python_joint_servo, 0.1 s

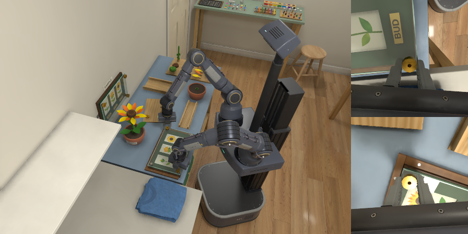R joints 3 41 4 102 -34 43 122, 473 -203 52, 0 1 -100, -100 10 0, 24. L joints -4 45 7 100 -37 44 -93, 474 131 52, 0 0 -100, -75 66 0, 24. Torso joints 498. Base. Camera 697 913 1335, -17 -67 -72, -98 22 2
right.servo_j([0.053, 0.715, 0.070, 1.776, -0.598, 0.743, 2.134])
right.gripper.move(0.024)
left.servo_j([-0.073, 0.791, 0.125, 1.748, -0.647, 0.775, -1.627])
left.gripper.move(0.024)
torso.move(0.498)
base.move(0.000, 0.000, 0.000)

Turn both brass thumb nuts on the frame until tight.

right.servo_j([0.036, 0.717, 0.051, 1.776, -0.592, 0.742, 2.252])
right.gripper.move(0.000)
left.servo_j([-0.056, 0.793, 0.147, 1.748, -0.667, 0.781, -1.716])
left.gripper.move(0.000)
torso.move(0.499)
